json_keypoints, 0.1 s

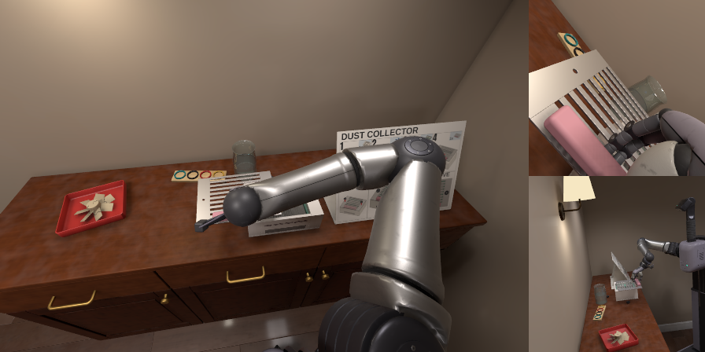R 435 -173 1003, 6 -2 -100, 91 -41 6, 19, tips 13 22 104, 19 54 106, 5 54 105, -8 36 47. Base. Head -33 46. Camera 118 -47 1485, 58 -38 -72, -55 -83 0
{"arm": {"points": [428.0, -170.8, 1122.5, 417.5, -165.1, 1001.5, 453.2, -181.1, 1003.9], "thumb": [12.6, 22.0, 104.2], "index": [19.4, 53.6, 105.5], "middle": [4.7, 54.0, 105.2], "ring": [-8.2, 36.0, 47.1]}, "base": [0.0, 0.0, 0.000], "head": [-0.584, 0.798]}

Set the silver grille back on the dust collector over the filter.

{"arm": {"points": [407.5, -236.2, 1122.7, 402.9, -234.1, 1002.2, 425.3, -244.5, 1003.7], "thumb": [15.0, 46.1, 95.5], "index": [17.8, 40.1, 100.5], "middle": [5.0, 42.6, 100.1], "ring": [-8.2, 35.6, 47.0]}, "base": [0.1, 0.2, 0.000]}
